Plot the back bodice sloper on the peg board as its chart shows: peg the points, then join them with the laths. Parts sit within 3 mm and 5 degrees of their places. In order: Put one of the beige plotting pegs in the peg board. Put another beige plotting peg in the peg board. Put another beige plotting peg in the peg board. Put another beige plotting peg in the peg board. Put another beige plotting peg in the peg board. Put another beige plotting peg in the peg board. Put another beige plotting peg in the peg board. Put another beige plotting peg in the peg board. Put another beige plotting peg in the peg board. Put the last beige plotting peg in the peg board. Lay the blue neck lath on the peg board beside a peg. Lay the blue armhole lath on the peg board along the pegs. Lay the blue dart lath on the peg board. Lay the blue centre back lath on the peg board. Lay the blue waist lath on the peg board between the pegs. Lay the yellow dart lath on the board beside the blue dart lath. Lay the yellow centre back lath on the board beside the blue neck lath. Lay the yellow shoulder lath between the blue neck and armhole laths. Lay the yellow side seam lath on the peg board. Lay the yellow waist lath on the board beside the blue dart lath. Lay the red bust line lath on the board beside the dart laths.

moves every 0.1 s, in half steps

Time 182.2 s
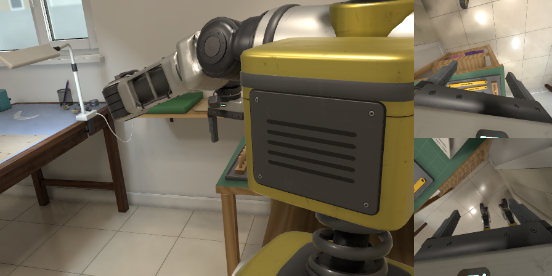C519 R608589463500600500576500435110e621559397 L511596500500600500424500565110e456547453

hold
R500488500 L500486500
R500470500e514480507 L500462500
R500448500e533456511 L500434500
R502430499e543436514 L500412500e494450518
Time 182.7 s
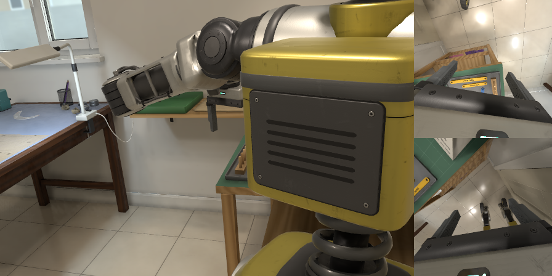C519 R608580463500600500576500435110e625555398 L511585500500600500424500565110e456544454

R500422500e540428513 L500402500e495442519
R502502499 L502508499500500500500e502506499
R497500500 L503552500e502532490
hold
hold
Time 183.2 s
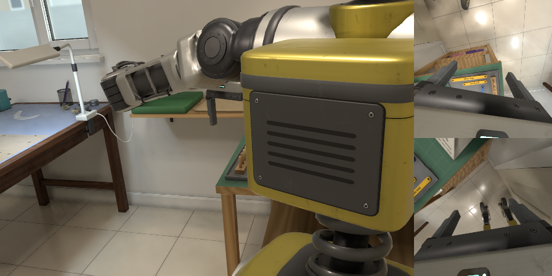C519 R607579463500600500576500435110e626552399 L511584500500600500424500565110e455542455

hold
hold
R500506500 L500506500
R500516500e502512499 L500516500e500514500
R500526500e500526500 L500528500e500528500
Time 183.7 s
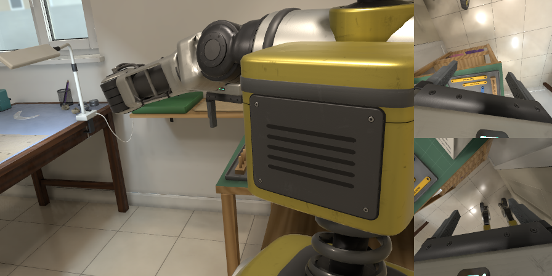C519 R607581463500600500576500436110e626553399 L511585500500600500424500565110e455543455

R501536502e500538500 L501538502e500538500
R500546500e500544500 L501544502e500544500
R500554500e500548497 L500552500e500548497
R500550500e500544497 L500550500e500544497
R500538500e500538500 L500540500e500538500
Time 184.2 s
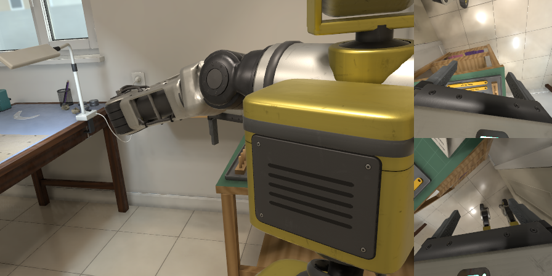C519 R607595463500600500576500435110e626565398 L511599500500600500424500565110e455555455

R500536500e500540500 L500536500e500538500
R500540500e500542500 L502538499e500540500
R500542500e500542500 L502540499e500542500
R500542500e500542500 L500542500e500542500
R500540500e500542500 L500542500e500542500
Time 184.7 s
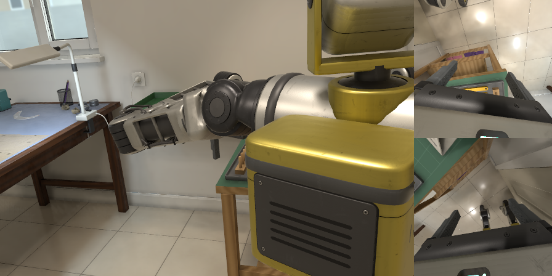C519 R607606463500600500576500435110e626576398 L511610500500600500424500565110e455566455

R500542500e502542499 L500544500e500542500
R500542500e500542500 L500540500e500542500
R502542499e500542500 L500540500e500542500
R500542500e500542500 L500540500e500542500
R500542500e500542500 L500542500e500542500
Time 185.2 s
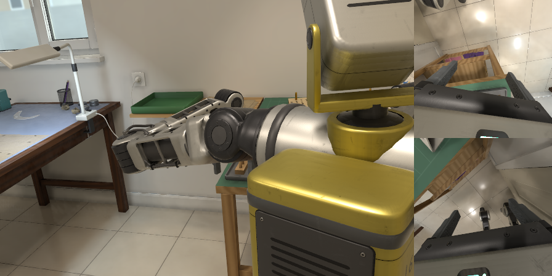C519 R607618463500600500576500435110e626588398 L511622500500600500424500565110e455578455

R500538500e500540500 L500540500e500540500
R502532499e501536502 L500532500e501538502
R500520500e501528502 L500520500e500528503
R501510502 Le501516502
R501502502 L502502499
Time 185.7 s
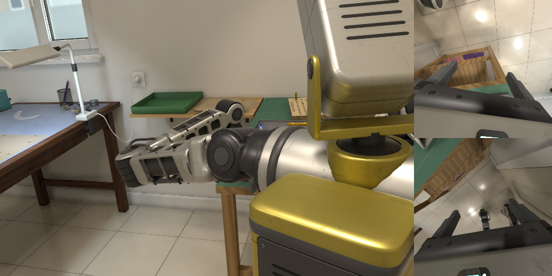C519 R607623463500600500576500435110e626596399 L511627500500600500424500565110e455586455

hold
hold
hold
L500476500e497480505
L500448500e496460511
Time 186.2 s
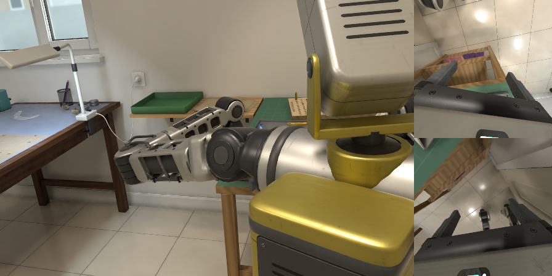C519 R607624463500600500576500435110e626596399 L511624500500600500424500565110e455585456

L500424500e500454516
L500412500
L500422500
L500444500498500501500
L500472500
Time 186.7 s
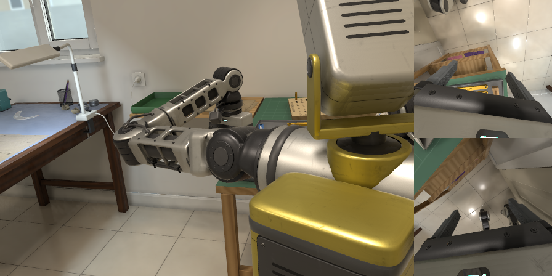C519 R607624463500600500576500435110e626596399 L511606500500600500424500565110e456574459

hold
hold
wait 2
L500500500 B500500502
B501500508
B502500516
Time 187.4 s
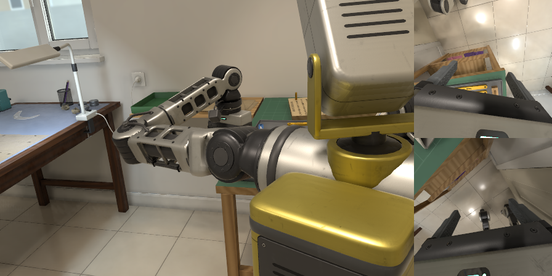C519 R607624463500600500577500436110e626596400 L510605500500600500423500564110e455573459

B504500525
R497500500 B505500533
L498500501 B506500541
L497500500 B506501549
B507501555
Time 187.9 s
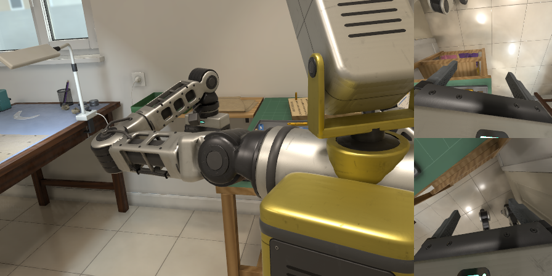C519 R593623473500600500585500447110e622596413 L493605496500600500415500553110e444574448

R498500501500498500500 B508500561
B509500566
B510501571
L499502498 B511501575
B511501578
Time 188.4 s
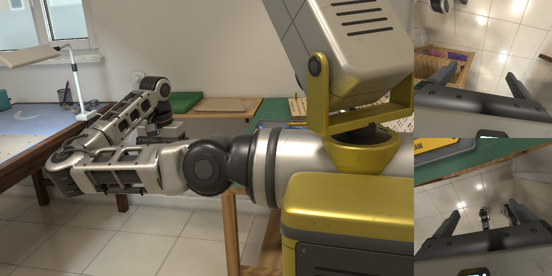C519 R570624485500600500595500469110e609596435 L466605484500600500405500532110e429574423

R500500500 B511501580
B511501581
B511500581
B511500580
B510501578
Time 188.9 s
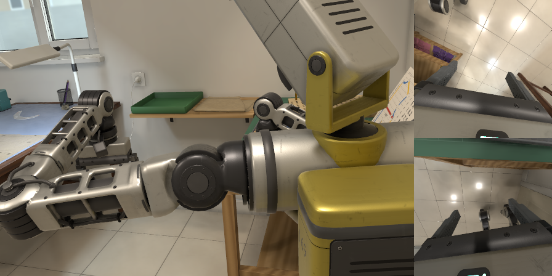C519 R531624492500600500600500503110e588596457 L435605456500600500400500498110e420574390

B510501575
B510501572
B510501568
B509501563
B507500557
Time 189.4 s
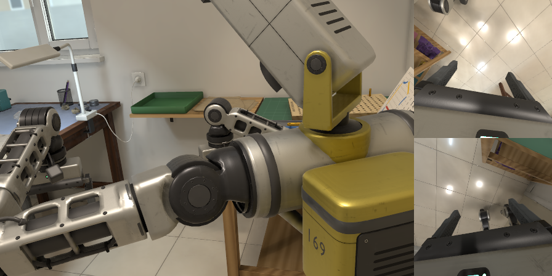C519 R503624489500600500596500527110e564596469 L418605431500600500403500474110e421574360

B506500550
B506500543
R501500502 L500500503 B505500535
B504500527
B503500519
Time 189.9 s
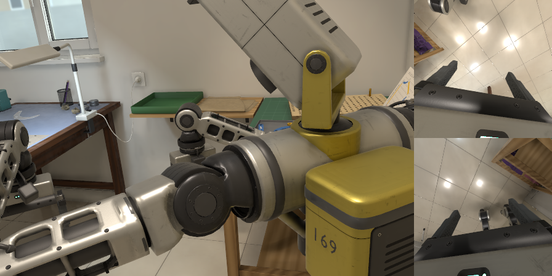C519 R484623483500600500590500544110e550596473 L410605410500600500410500457110e425574344

B501500510
R501500502 L500500503
R503500500
hold
R500500500500502500500
